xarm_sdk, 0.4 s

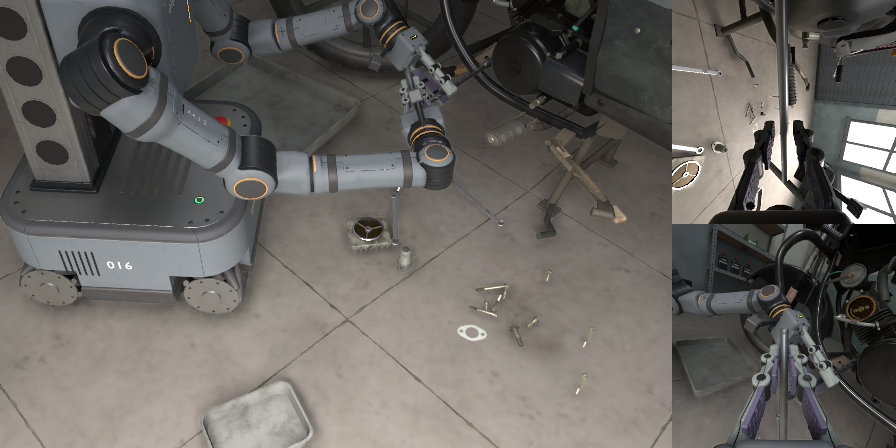R 539 117 359, -17 99 4, 95 15 27, 10. L 610 170 315, 66 -63 -41, 30 -29 91, 24. Camera 441 -1080 1190, -3 70 -72, 100 5 1
right.set_servo_cartesian([538.8, 117.4, 358.7, 80.7, -74.2, -161.5])
right.set_gripper_position(80)
left.set_servo_cartesian([609.8, 170.0, 315.4, 114.3, -0.2, 46.5])
left.set_gripper_position(195)

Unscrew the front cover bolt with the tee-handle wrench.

right.set_servo_cartesian([539.2, 117.6, 358.7, 81.9, -74.5, -163.0])
right.set_gripper_position(0)
left.set_servo_cartesian([609.9, 170.0, 315.5, 114.3, -0.3, 46.5])
left.set_gripper_position(3)
